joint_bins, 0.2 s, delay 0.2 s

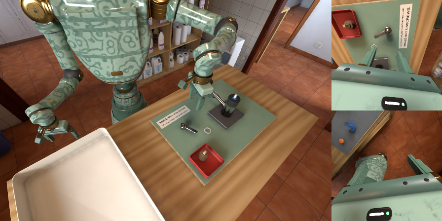R joints 5 -1 13 100 134 126 122, 362 -307 787, 0 0 -100, 0 -100 0, 110. L joints 69 64 -65 109 120 -118 3, 429 336 1037, 0 0 -100, -98 -17 0, 56. Torso joints 400. Base. Camera 828 131 1505, -62 12 -78, 17 99 3

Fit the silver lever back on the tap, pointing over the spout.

128 128 128 128 128 128 128 255 119 122 130 127 118 131 101 130 128 128 128 128
